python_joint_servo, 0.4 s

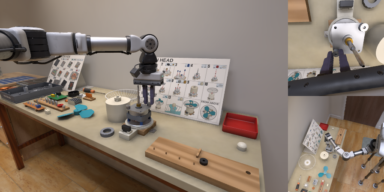R joints -41 92 92 83 88 88 127, 829 -7 916, 1 -1 -100, -20 98 -1, 16. Torso joints 656. Base. Camera 314 -320 1140, 79 52 -32, 54 -84 -3
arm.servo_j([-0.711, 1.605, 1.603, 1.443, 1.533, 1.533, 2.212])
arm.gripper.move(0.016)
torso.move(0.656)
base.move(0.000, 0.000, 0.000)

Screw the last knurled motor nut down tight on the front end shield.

arm.servo_j([-0.709, 1.606, 1.604, 1.442, 1.537, 1.539, 2.918])
arm.gripper.move(0.026)
